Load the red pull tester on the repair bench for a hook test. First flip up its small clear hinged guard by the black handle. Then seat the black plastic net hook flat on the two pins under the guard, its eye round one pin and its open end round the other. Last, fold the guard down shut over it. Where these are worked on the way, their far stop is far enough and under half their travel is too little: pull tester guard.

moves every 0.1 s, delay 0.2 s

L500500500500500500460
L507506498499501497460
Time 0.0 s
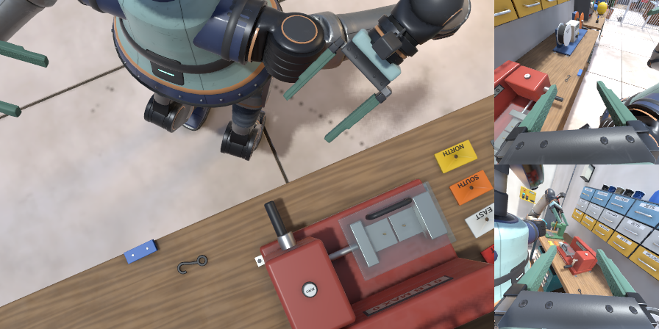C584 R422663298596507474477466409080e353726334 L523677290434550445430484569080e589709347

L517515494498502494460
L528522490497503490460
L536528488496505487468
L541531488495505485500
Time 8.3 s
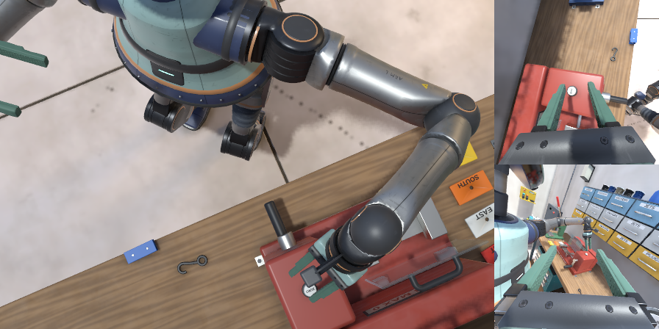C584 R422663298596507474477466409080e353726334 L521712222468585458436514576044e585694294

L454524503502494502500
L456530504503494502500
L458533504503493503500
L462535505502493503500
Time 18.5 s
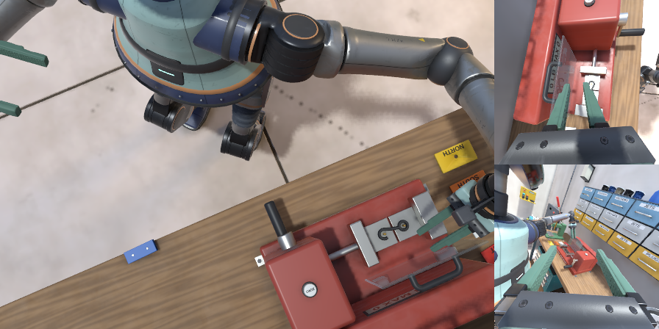C584 R422663299596507474477466409080e353726334 L582716241467584458446519582025e591709325

L513500464497508497500
L510512475498503498500
L506519489
L500519502499500500500
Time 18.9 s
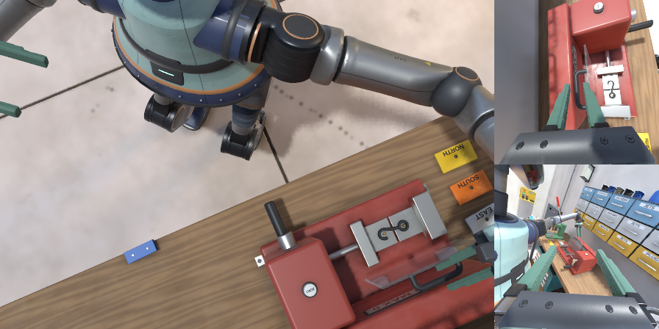C584 R422663298596507473477466409080e353726335 L586711227463584460460525588025e590700308

L495517511
L493514516
L494511515
L496507510
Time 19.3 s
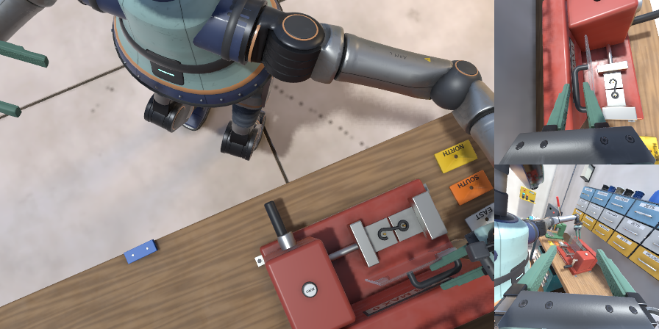C584 R422663298596507473477466409080e353726335 L586719227463584459461526588025e591702311

L498504506500500500475
L499502503
hold
hold
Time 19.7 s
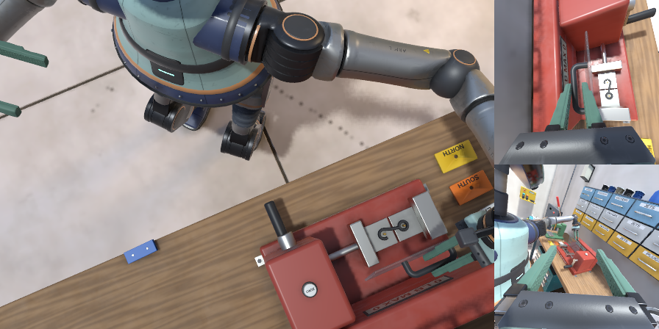C584 R422663298596507474477466409080e353726334 L585722231463583459461526588020e591705317

hold
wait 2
L496502508499499500500
L491504518497499499500
L487508526496499499500
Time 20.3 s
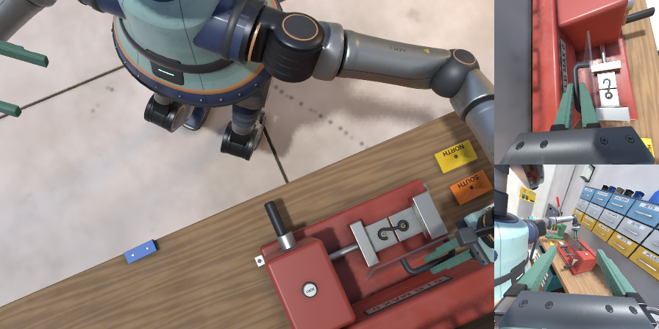C584 R422663299596507474477466409080e353726334 L585722231463584459462526589012e592705317

L486512528496500500500
L485517528496500500500e494522536
L486520527496499500500e490525536
L487523524495499500500
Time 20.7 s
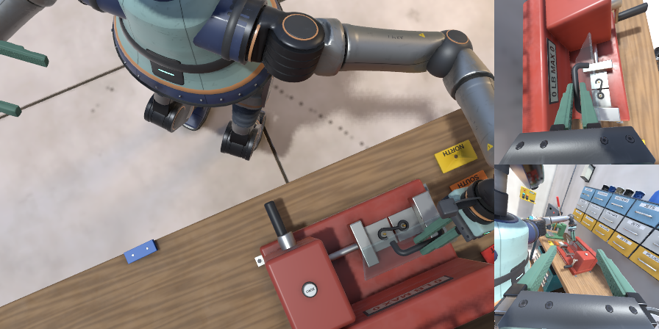C584 R422663299596507474477466409080e353726334 L581725241467582454463534587012e591711330

L488526521495500500500
L489528516495500500500
L491527512496500501500
L493523508497500501500e486517517
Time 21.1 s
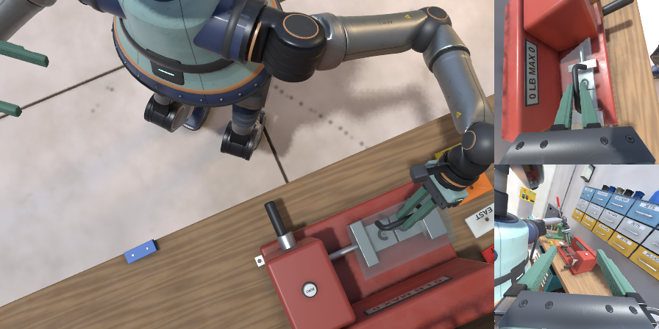C584 R422663299596507474477466409080e353726334 L576735252470580448465542584012e586720346

L494517504497500501500
L495511502
L496506500
L496503500
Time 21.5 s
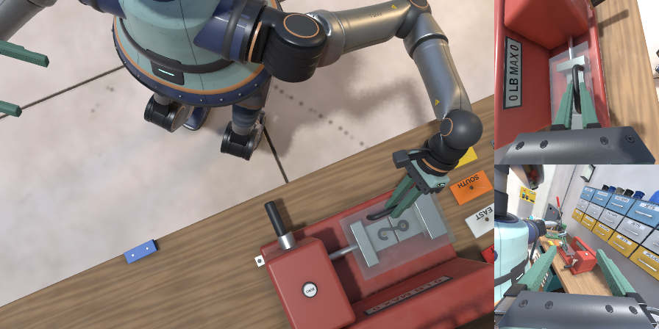C584 R422663299596507474477466409080e353726334 L574745257472577443466547581012e580727355

hold
hold
L496502499500500502512
hold
hold
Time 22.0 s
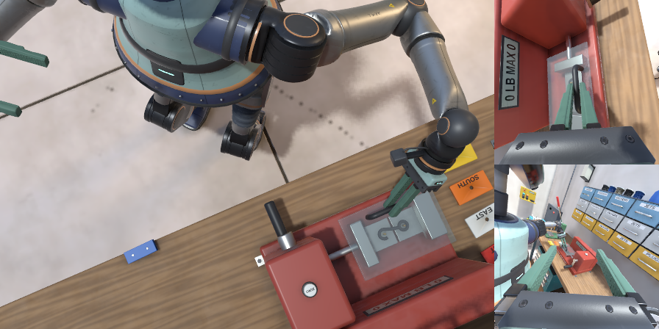C584 R422663299596507474477466409080e353726334 L574746257472577443466548581011e579728356

hold
L504494504
L507483512
L510472519501500500536e501494504
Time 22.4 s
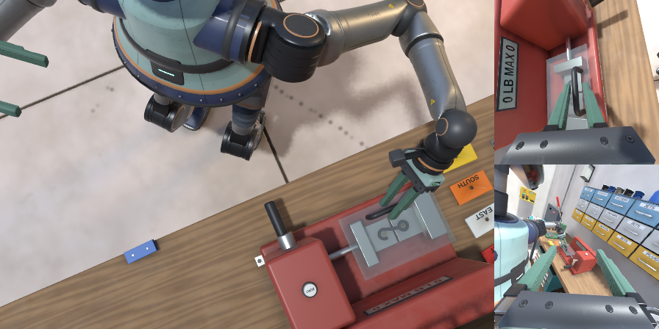C584 R422663298596507474477466409080e353726334 L573747257470576443465547581024e579728356

L512462523e503493502
L513459523e505489501
L512458522e506485501
L509465517e506486500
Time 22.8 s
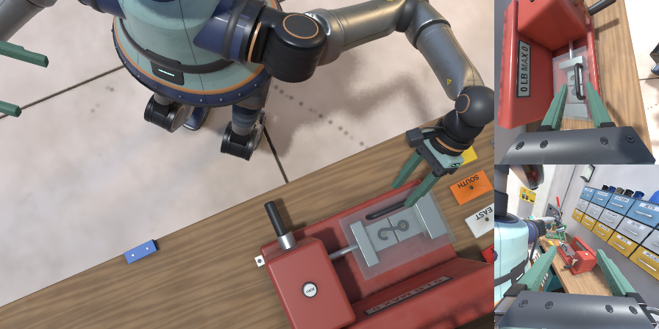C584 R422663299596507474477466409080e353726334 L577735264470576443465547581036e579726358

L506475512e505490498
L504486507e503494499
hold
hold
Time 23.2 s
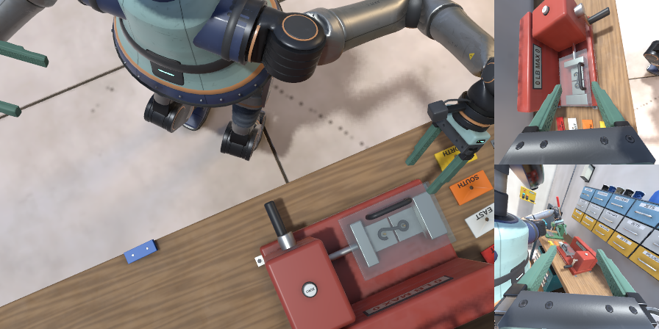C584 R422663298596507474477466409080e353726334 L581719272470576443465547581060e581720358

hold
hold
hold
hold
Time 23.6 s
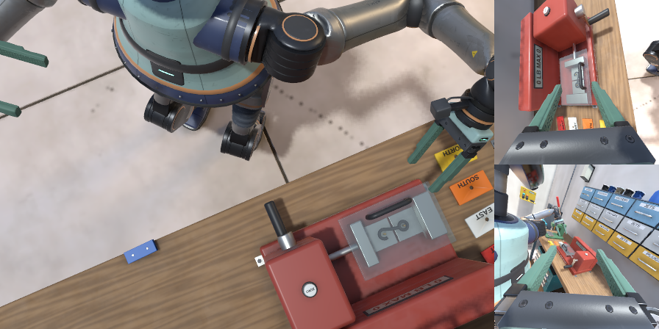C584 R422663298596507474477466409080e353726334 L581718272470576443465547581060e582719358

hold
hold
hold
hold
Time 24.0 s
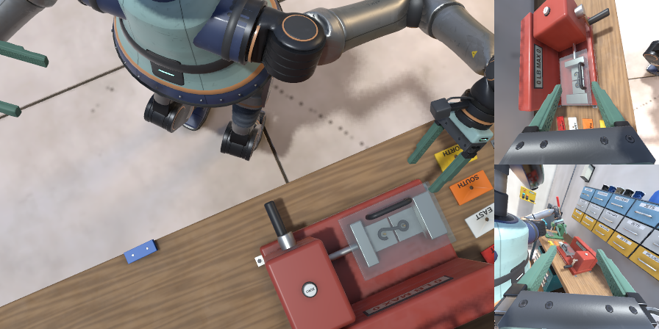C584 R422663298596507474477466409080e353726334 L581718272470576443465547581060e582719358

done
